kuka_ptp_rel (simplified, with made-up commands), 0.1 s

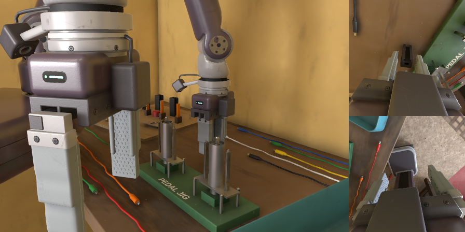R joints -16 -5 31 116 0 38 16, 331 -113 170, 0 0 -100, 0 -100 0, 94. L joints 22 24 22 115 0 19 -48, 363 312 62, 0 0 -100, -44 -90 0, 40. Torso joints 717. Base. Camera 470 -338 304, -28 93 -25, 96 29 -1

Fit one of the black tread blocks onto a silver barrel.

L: PTP_REL {A1 0.02, A2 0.14, A3 -0.06, A4 -0.16, A5 0.02, A6 0.17, A7 -0.28}
